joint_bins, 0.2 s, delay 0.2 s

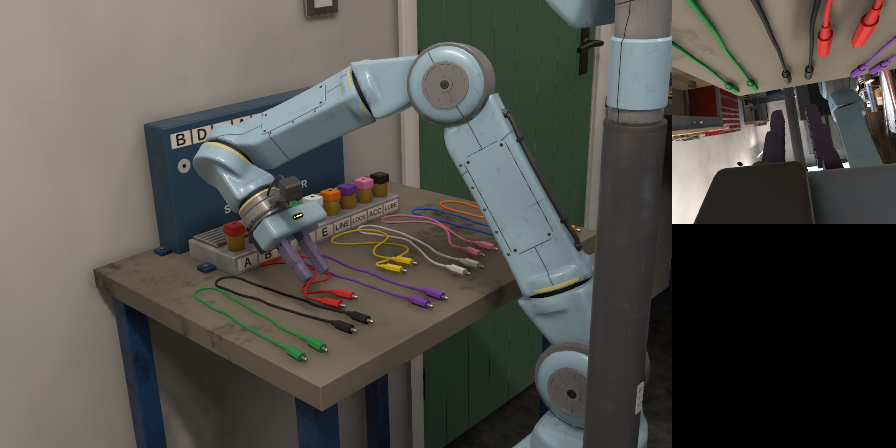R joints -7 24 24 93 -38 133 -22, 381 192 74, -71 -5 -70, 7 -100 0, 22. Torso joints 296. Camera -374 836 504, 69 -64 -34, -70 -72 -5

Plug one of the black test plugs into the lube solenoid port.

126 126 126 138 137 116 134 64 128
